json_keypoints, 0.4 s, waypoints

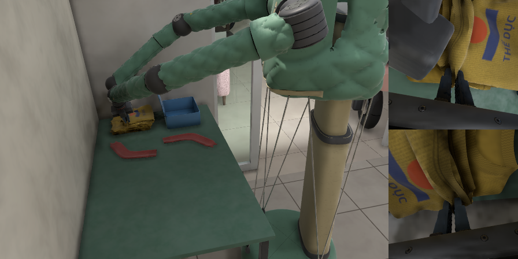R 952 -376 81, -10 -34 -93, 95 26 -19, 7. L 909 -239 81, 0 -39 -92, -96 -26 12, 8. Base. Camera 303 1301 923, 12 -86 -50, -99 -10 -7
{"right": {"points": [963.6, -335.1, 193.4, 938.9, -379.6, 83.9, 964.6, -372.6, 78.6]}, "left": {"points": [909.1, -191.6, 191.4, 895.2, -242.2, 82.5, 921.9, -234.9, 79.3]}, "base": [0.0, 0.0, 0.000]}

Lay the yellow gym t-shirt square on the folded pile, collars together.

{"right": {"points": [963.4, -335.0, 186.1, 945.6, -378.6, 75.0, 969.1, -372.0, 71.4]}, "left": {"points": [912.5, -189.6, 184.0, 903.0, -239.0, 74.4, 926.4, -232.3, 72.0]}, "base": [0.2, -0.1, 0.000]}
